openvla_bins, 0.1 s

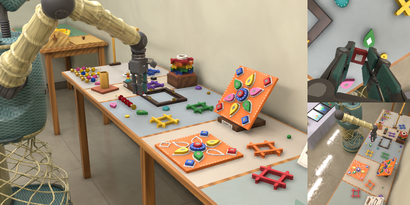R -65 -61 1888, 3 94 34, -51 31 -80, 26. Base. Camera 1487, -3 -94 -34

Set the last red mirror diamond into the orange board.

134 138 108 128 145 134 42 128 128 128
